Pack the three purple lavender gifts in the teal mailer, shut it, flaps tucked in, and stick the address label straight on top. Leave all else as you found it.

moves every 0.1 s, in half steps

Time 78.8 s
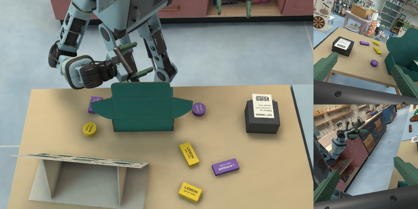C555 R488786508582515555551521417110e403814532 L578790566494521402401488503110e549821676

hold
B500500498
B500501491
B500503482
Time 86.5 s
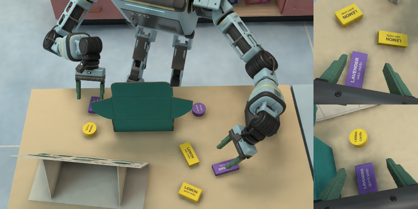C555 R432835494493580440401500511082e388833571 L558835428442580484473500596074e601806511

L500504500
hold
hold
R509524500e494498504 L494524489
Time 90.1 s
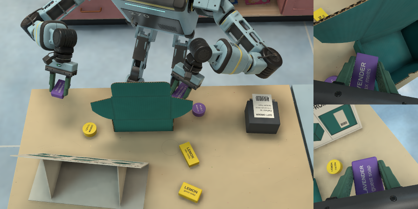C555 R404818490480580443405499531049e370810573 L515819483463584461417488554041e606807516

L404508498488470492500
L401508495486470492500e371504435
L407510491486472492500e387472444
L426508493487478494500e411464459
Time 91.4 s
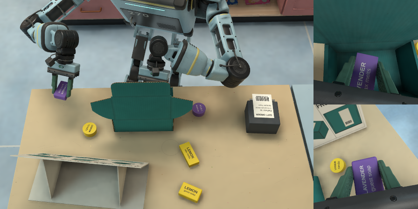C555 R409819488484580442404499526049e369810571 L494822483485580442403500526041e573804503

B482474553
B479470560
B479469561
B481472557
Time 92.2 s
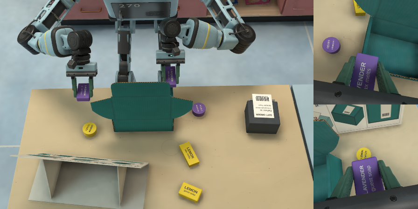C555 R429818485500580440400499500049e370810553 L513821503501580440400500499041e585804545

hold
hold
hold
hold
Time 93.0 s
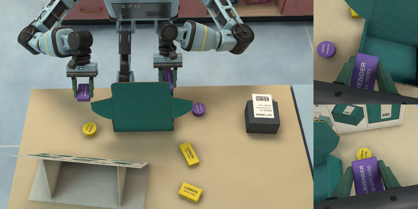C555 R429818485499580440400499500049e370810553 L509821497501580440400501499041e582801543

L446498429e449482472
L444498426499500502500
L446498429
L458498443
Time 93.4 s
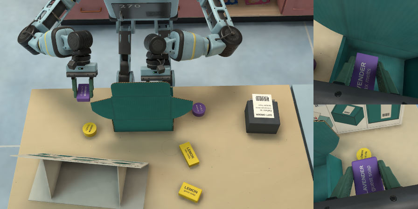C555 R429819485499580440400499500049e370810553 L497821482501580441400500499041e569798537

L470498460
L483498479
hold
hold
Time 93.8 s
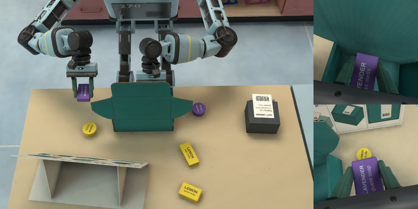C555 R429818485499580440400499500049e370810553 L494821478500580440400500499041e564797535

hold
L502522495
L504544491
L506566487500502500500
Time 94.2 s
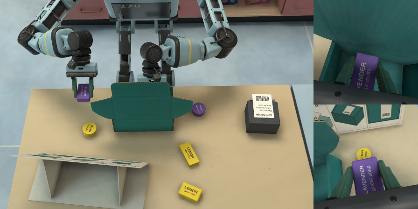C555 R429819485499580440400499500049e370810553 L494827476500580440400500499041e564799536

L506578487
L504582491
L503574493
L500558496
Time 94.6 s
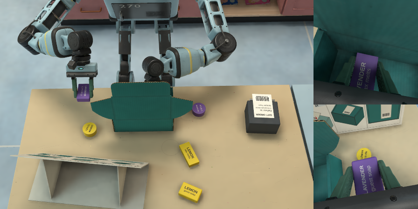C555 R429819485499580440400499500049e370810553 L495844474500580440400500500041e565808538

L501544498
L500524500
L500512500500500500512
L500504500
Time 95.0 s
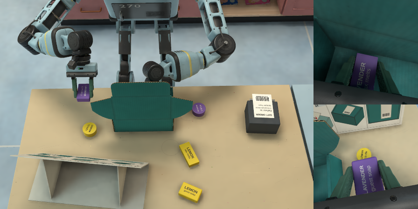C555 R429818485499580440400499500049e370810553 L495849474500580440400500500051e565811539

L499504502
hold
hold
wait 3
L501476503
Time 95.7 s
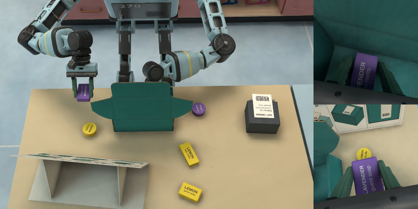C555 R429818485499580440400499500049e370810553 L495850474500580440400500500053e565811540

R504500500 L500450504
R526500496 L499426506
R554502492 L505414509500502500500
R583504487e552484458 L519408511497504501500e525452494
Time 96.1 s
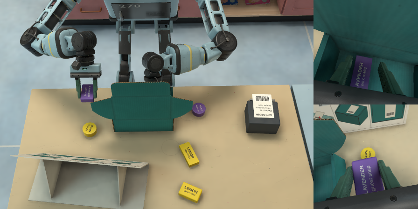C555 R435819484500580440400499500049e375810550 L495835475499580440400500501053e566805538

R601506487e560470450 L540418514497506501532
R605506486e566466451 L562442513496510500500
R608506485501498498500e573470456 L582466513496512500500
R609504484e583480463 L593486514493514501500
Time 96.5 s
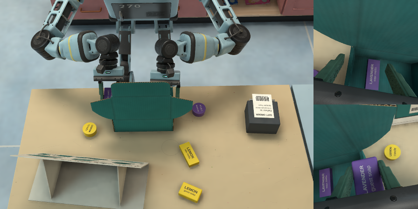C555 R458820481500580440400499500049e390803540 L508821478495578437400500508085e580798541

R601506485e580478469 L594506516493514501500
R582504489e564474476 L590520519493510501500
R559502492e546482486 L586532524493508501500
R530500496 L579542529493504501500
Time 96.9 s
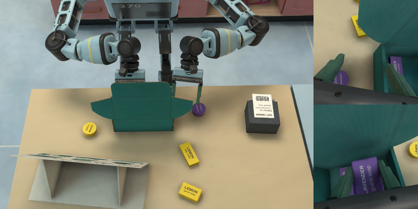C555 R476821479500580440400499499049e405799534 L528825483489574434401499516085e601800556

R509500500 L569550532493500501500
L552544526494500499500
L534530518496500500500
L517518510
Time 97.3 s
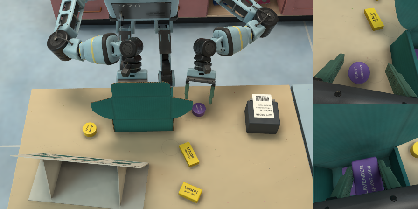C555 R477821479500580440400500499049e406798534 L540834489488571430401500517085e611803568

L505506502
hold
hold
R498520495 L501520498
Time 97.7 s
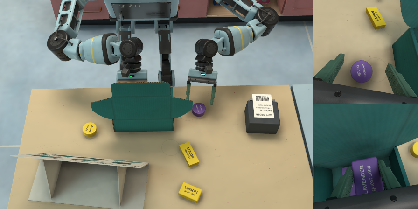C555 R477822478500580440400500499049e406798534 L541835489488571430401500517085e612803569

R498544490 L500542496
R495566487 L499548493
R494578484498500499500 L501544494
R497580488 L500538496e496510500
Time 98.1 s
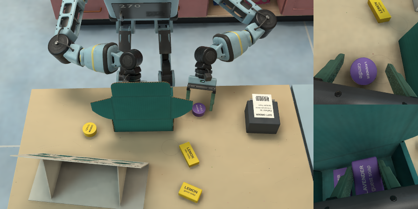C555 R477835476500580440400500499049e405805536 L541844488488571431401499517085e611807570

R499576493 L498534495498500499461
R500558496500498500500 L500518496
R499542497 L501508498
R498524499
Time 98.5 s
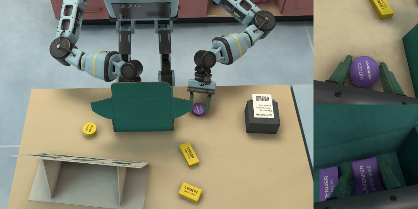C555 R476849474501580440400500499049e405811538 L540849487488570430401500517054e610808570

R500514500500500500512 L500502500
R500508500
hold
hold
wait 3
